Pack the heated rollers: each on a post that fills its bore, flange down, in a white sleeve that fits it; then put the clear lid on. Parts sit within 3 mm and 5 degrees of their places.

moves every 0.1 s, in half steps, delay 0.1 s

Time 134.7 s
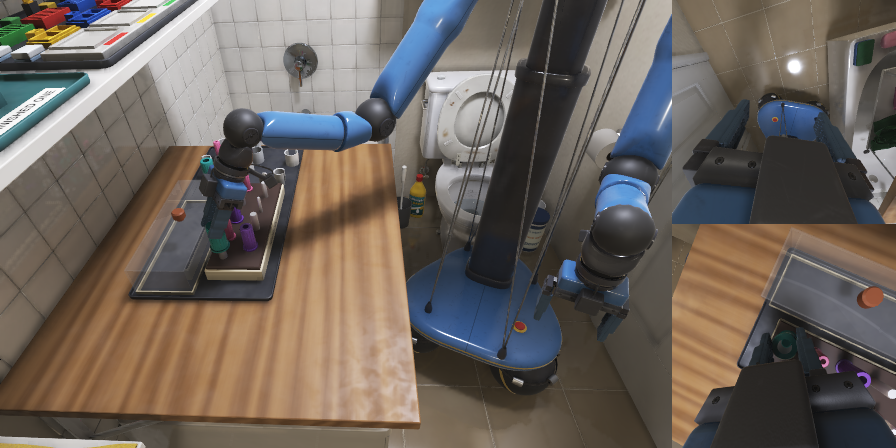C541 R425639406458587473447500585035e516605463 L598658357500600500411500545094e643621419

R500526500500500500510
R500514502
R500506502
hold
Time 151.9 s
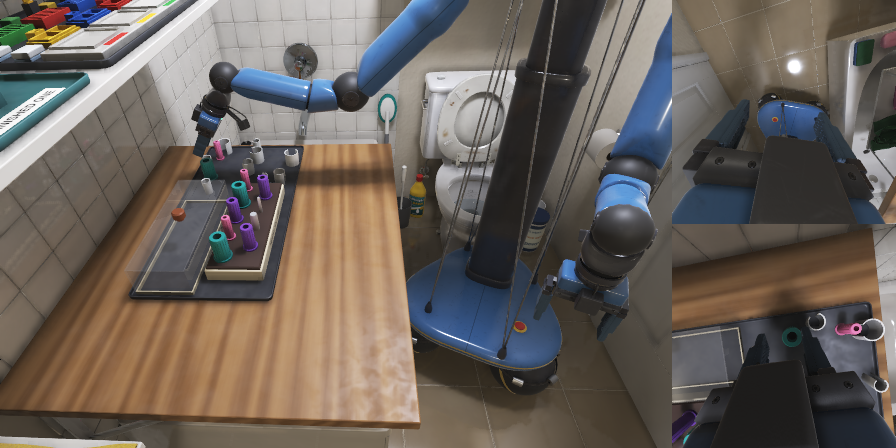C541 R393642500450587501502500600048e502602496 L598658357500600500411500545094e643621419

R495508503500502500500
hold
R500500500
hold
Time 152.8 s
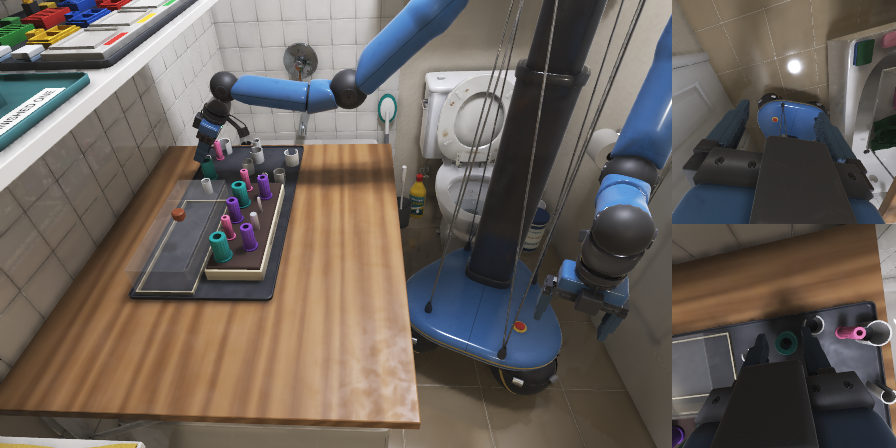C541 R392649502450587502504500600048e501601497 L598658357500600500411500545094e642621419

R502534500
R500516500
R500504500
hold
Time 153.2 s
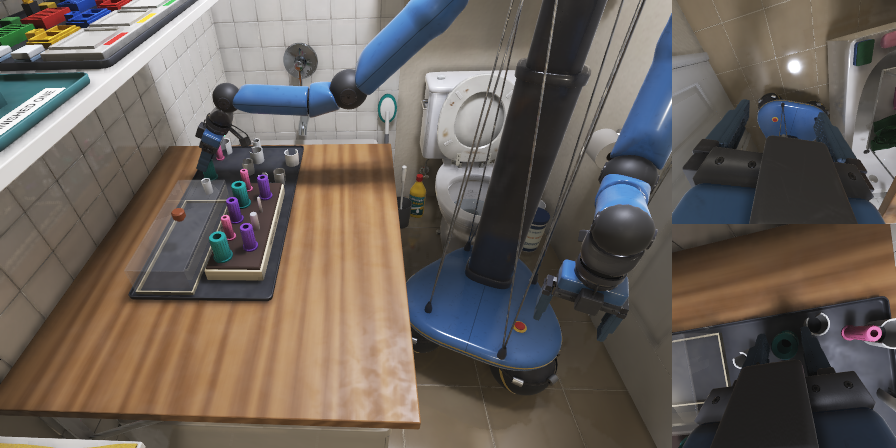C541 R392655502450587502504500600040e501601497 L598658357500600500411500545094e642621419

hold
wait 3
R502468500
R502434498
R508412489500498500500
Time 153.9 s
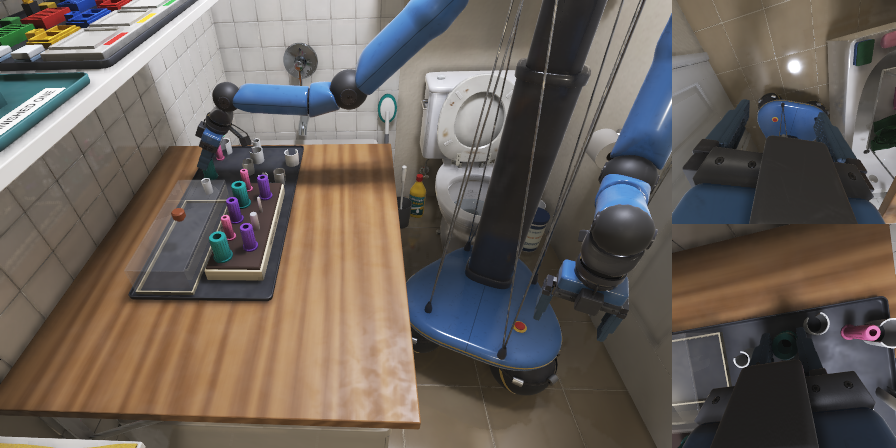C541 R392653501450587502504500600035e501601497 L598658357500600500411500545094e642621419

R514404478500496500500
R526414460500492500500
R540430439500488500500
R550456425500484500500
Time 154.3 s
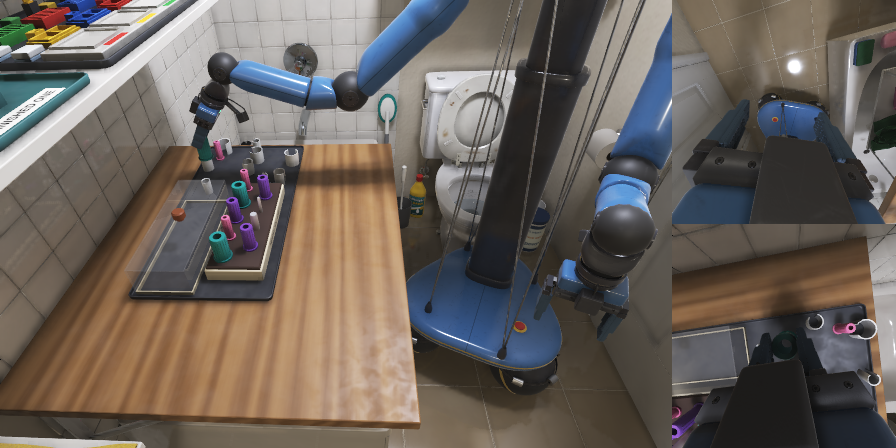C541 R395633496450587500501500600035e502602495 L598658357500600500411500545094e642621419

R555478415500482500500
R560492410500482500500
R560496410500480500500
R560496410500480498500
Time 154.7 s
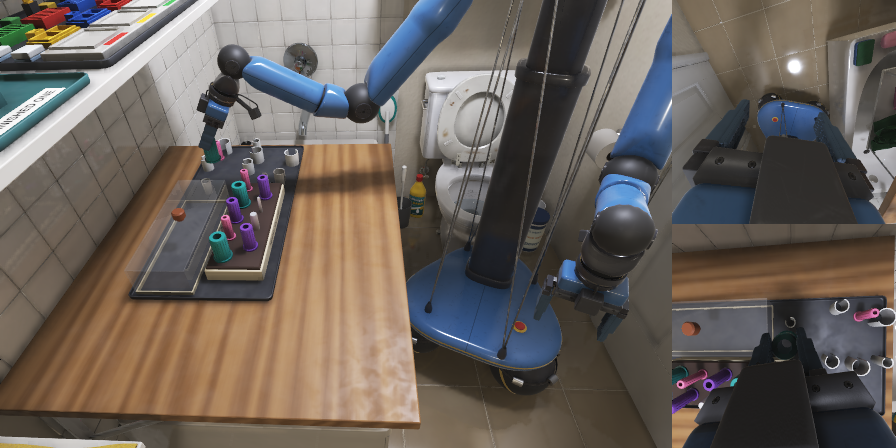C541 R407627479450586494488500599035e510608489 L598658357500600500411500545094e642621419

R560496410500482498500
R560496410500482500500
R560496410498480500500
R560496412498480500500
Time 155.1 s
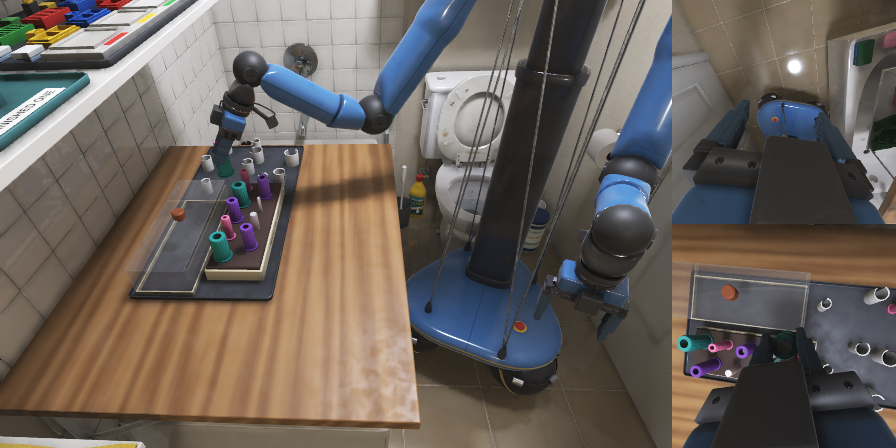C541 R419626461451587489476499597035e518612483 L598658357500600500411500545094e642621419

R560496412500482500500
R560498412500482500500
R557502418500482498500
R544514438500486498500
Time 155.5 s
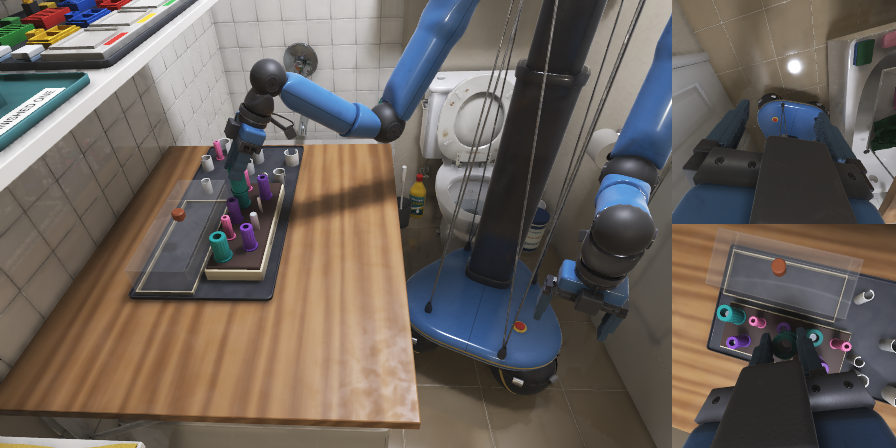C541 R433625439453586481461499592035e524615477 L598658357500600500411500545094e642621419

R526524462498492500500
R511520483498496500500
R503512496
hold
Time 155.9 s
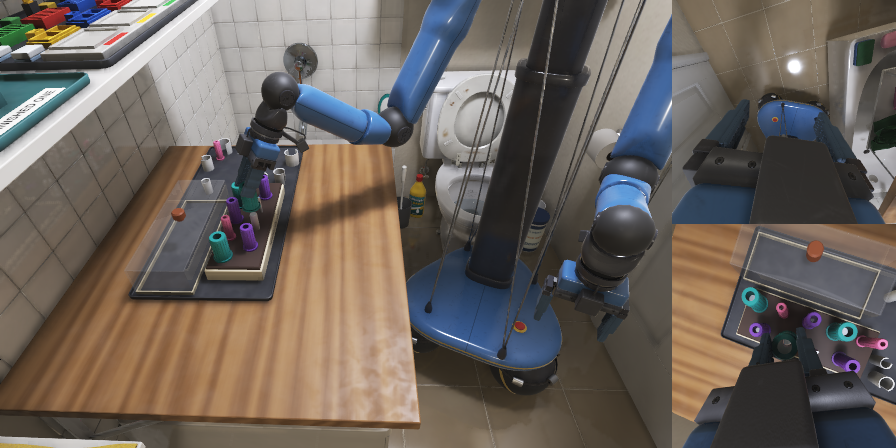C541 R440629429455587477454500589035e528617475 L598658357500600500411500545094e642621419

hold
hold
R500512500
R500526500
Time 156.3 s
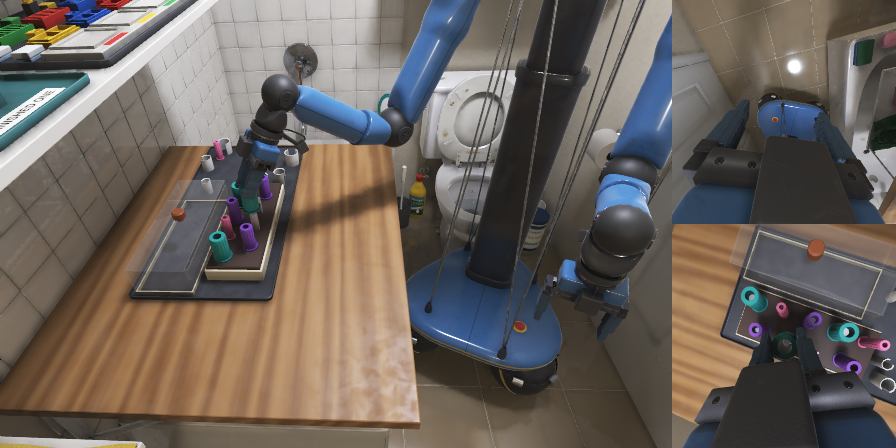C541 R440630429456587477454500589035e528617475 L598658357500600500411500545094e642621419

R500532500
R500532500
R502542502
R502548502
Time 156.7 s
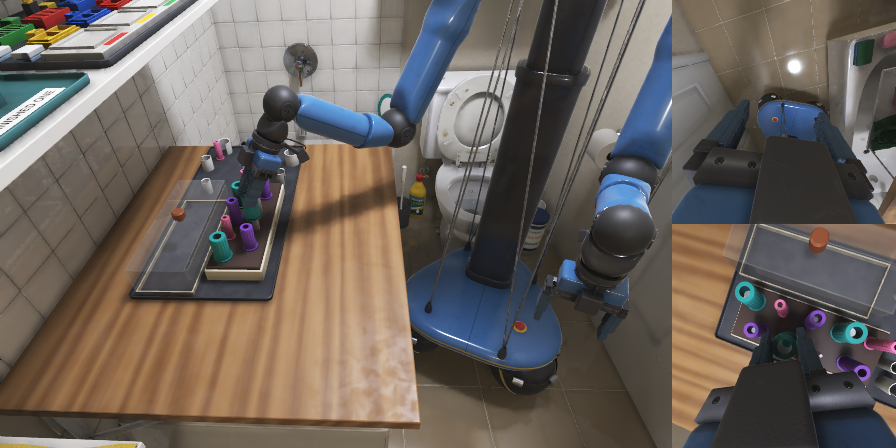C541 R440636429456587477454500589035e530618476 L598658357500600500411500545094e642621419

R500538500
R500524500500500500510
R502514500
R502506502
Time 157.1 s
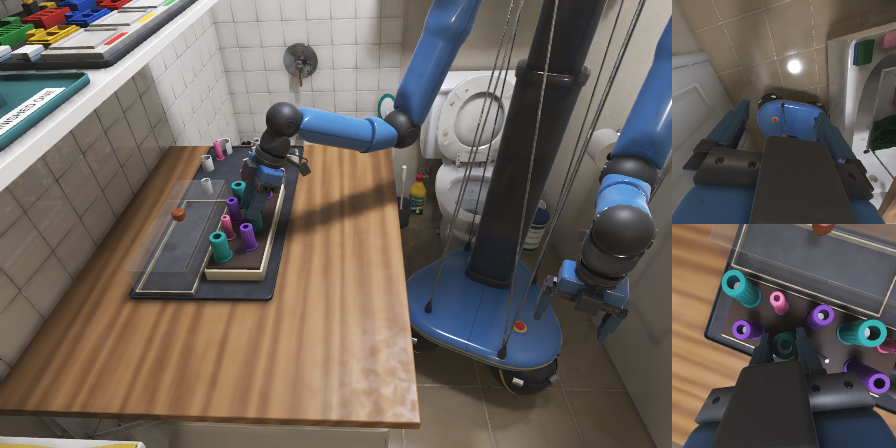C541 R440645429456587477454500589035e533619478 L598658357500600500411500545094e642621419

R500502500
hold
hold
hold
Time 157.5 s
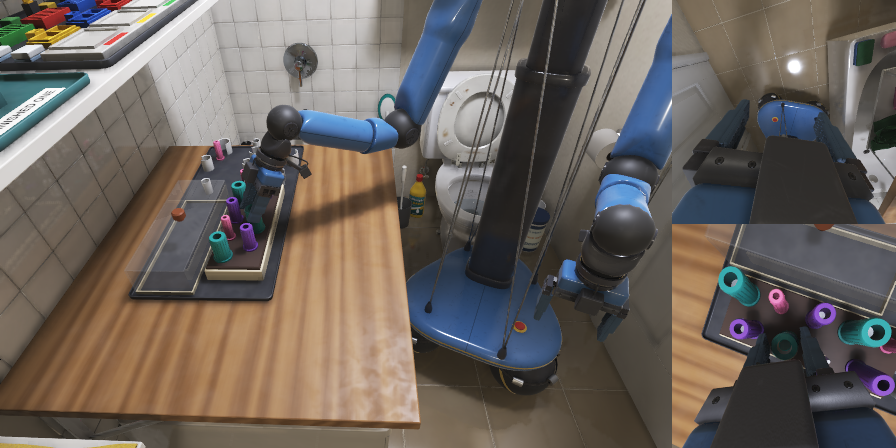C541 R440646429456587477454500589045e533619478 L598658357500600500411500545094e642621419

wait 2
R500464502
R499430504500500500487
R493414517502504500500
R482418536502508500500
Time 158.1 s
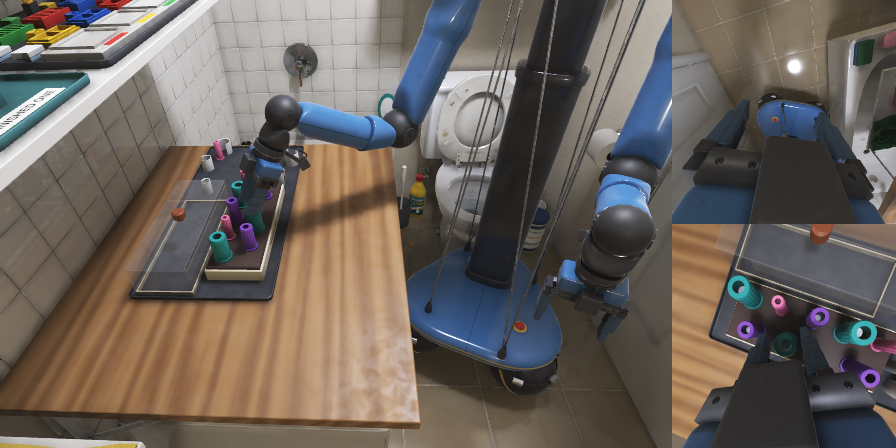C541 R440638429456586477454500589045e531618477 L598658357500600500411500545094e642621419

R468452564500512500500
R456492590500516500500
R452512602500520500500
R452514602500520500500
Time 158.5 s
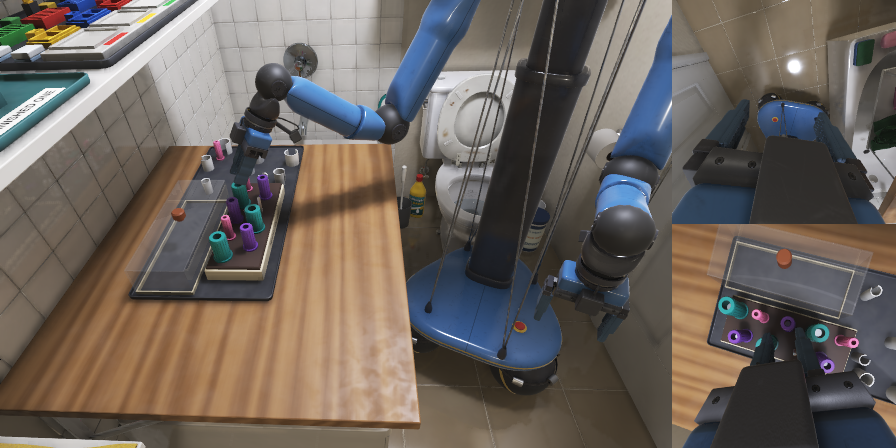C541 R433628443453587481462499592032e526616479 L598658357500600500411500545094e643621419

R452514600500520500500
R452514600500520500500
R452514600500520500500
R452514602500520500500
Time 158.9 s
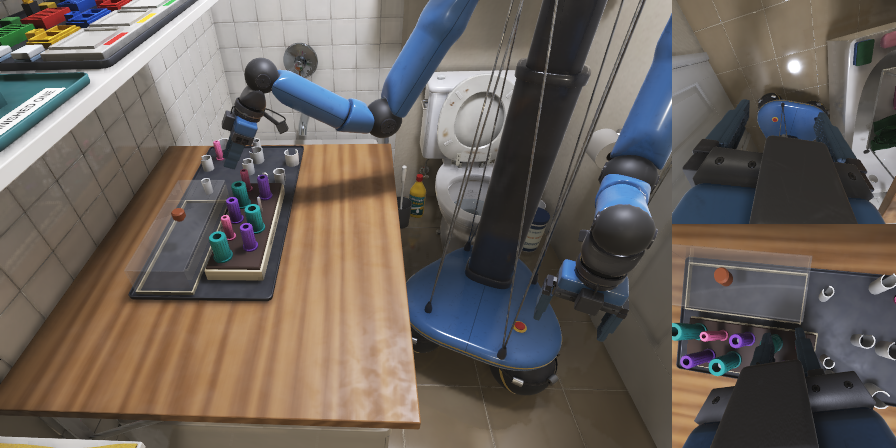C541 R423631465451587488477500597032e522615486 L598658357500600500411500545094e642621419

R452514602502520500500
R452514600502520500500
R454514600500520502500
R454514602500522502500
